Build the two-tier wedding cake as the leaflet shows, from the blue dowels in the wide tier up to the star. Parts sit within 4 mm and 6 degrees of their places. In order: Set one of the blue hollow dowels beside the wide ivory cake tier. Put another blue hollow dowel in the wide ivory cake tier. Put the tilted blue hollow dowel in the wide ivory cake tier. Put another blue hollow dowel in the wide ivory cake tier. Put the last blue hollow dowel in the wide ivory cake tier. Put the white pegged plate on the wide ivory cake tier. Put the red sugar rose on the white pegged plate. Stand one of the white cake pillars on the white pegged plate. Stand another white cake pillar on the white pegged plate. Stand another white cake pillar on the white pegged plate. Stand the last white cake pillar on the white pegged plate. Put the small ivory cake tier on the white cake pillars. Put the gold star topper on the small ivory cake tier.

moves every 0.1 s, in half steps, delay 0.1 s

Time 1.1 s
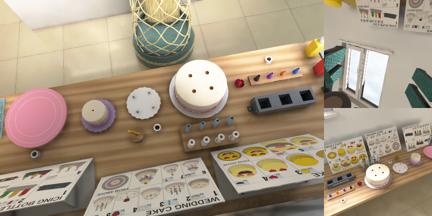C570 R433622392469507405594488468112e349562476

hold
B505500504
B516500515
B530501529
R505506489 B543502541
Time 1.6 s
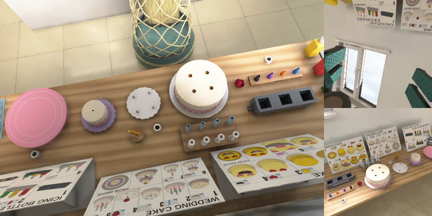C570 R438622387472507404595487471112e350562470

B551502548
B554502550
B552502549
B546502543
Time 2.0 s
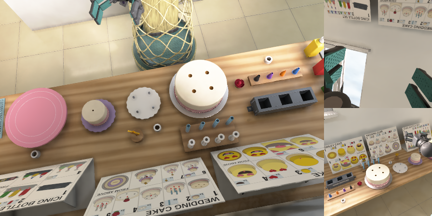C570 R470622355488507401598487487112e370562421

B535501532
B519501517
R495494511
hold
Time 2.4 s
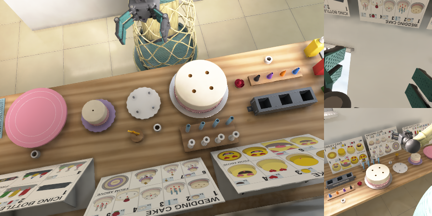C570 R482622345494507400599488493112e379562404

hold
hold
hold
hold
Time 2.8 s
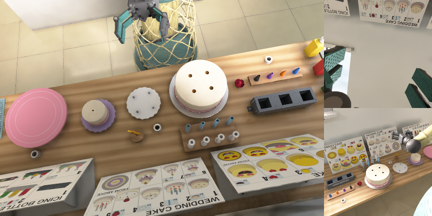C570 R482623345494507400599487493112e379563404

R500500503 B500500500
R501512499e500510500
R501528499e500528500
R500540500e500540500
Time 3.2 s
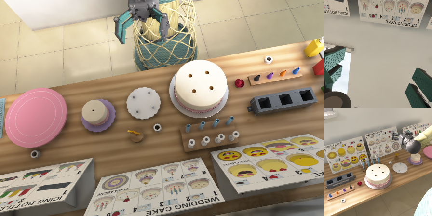C570 R482626345494507400599488493112e379565404

R500544500e501544499
R501542501e501542499
R501532501e497538503
R501516501e499522504
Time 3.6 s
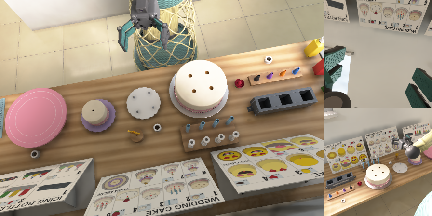C570 R482634345494507400599488493112e379573404

hold
hold
hold
hold
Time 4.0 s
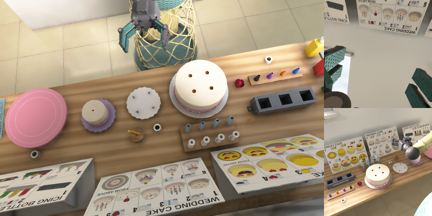C570 R482635345494507400599487493112e379575404

R511502494499492504500
R524504490496482510500
R532508487495474514500
R537508485492468517500
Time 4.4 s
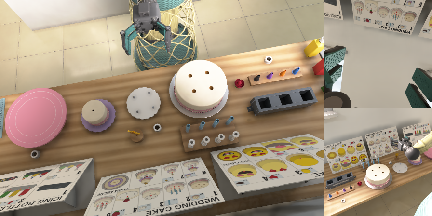C570 R487636343505505400600494505112e377576404

R541510484490468519500
R546512484490468519500
R546512484489468520500
R542510485488468521500
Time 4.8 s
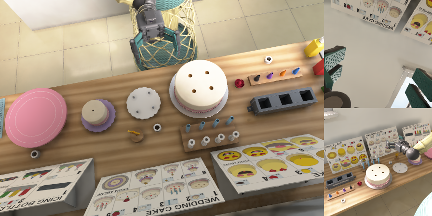C570 R496639339528500404595510528112e376579403

R538510489488470521500
R537510491489472523500
R538510489486472523500e497500500
R535512489486472523500
